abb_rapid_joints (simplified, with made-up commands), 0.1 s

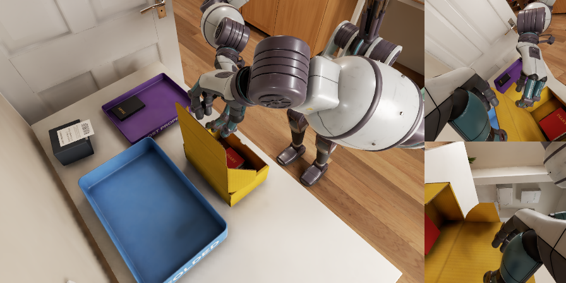R joints 59 34 -48 117 27 -48 -31, 748 -1 228, 82 -2 -57, 14 97 17, 50, tips 21 23 153, 29 93 155, 6 93 154. L joints 87 32 -45 83 92 -84 -52, 799 97 347, 17 -9 -98, 2 100 -9, 50, tips 22 -23 153, 30 -93 154, 5 -94 154. Torso joints 509. Base. Camera 1051 423 834, -35 -47 -81, -77 63 -4
T_ROB_R: MoveAbsJ [58.8,34.5,-48.0,116.9,27.1,-48.3,-30.6], v10, fine, tool0;
T_ROB_R: g_MoveTo 50.1;
T_ROB_R: Set_thumb [21.2,22.7,153.3];
T_ROB_R: Set_index [29.4,93.2,154.6];
T_ROB_R: Set_middle [5.5,93.3,154.3];
T_ROB_L: MoveAbsJ [86.7,31.9,-45.0,82.6,92.0,-84.1,-51.6], v10, fine, tool0;
T_ROB_L: g_MoveTo 49.7;
T_ROB_L: Set_thumb [21.7,-23.3,153.2];
T_ROB_L: Set_index [29.6,-93.2,154.4];
T_ROB_L: Set_middle [5.4,-93.6,154.4];
Set_torso [509.5];
Set_base [0.0,0.0,0.0];

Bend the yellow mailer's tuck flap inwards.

T_ROB_R: MoveAbsJ [53.8,32.9,-49.0,118.1,11.4,-43.4,-33.1], v200, fine, tool0;
T_ROB_R: Set_thumb [21.1,23.3,153.0];
T_ROB_R: Set_index [29.4,93.2,154.7];
T_ROB_R: Set_middle [5.5,93.2,154.3];
T_ROB_L: MoveAbsJ [93.0,24.0,-48.2,68.6,92.0,-90.1,-58.9], v600, fine, tool0;
T_ROB_L: g_MoveTo 50.1;
T_ROB_L: Set_thumb [21.5,-23.3,153.3];
T_ROB_L: Set_index [29.6,-92.5,154.8];
T_ROB_L: Set_middle [5.3,-93.7,154.4];
Set_base [-0.1,0.0,0.0];
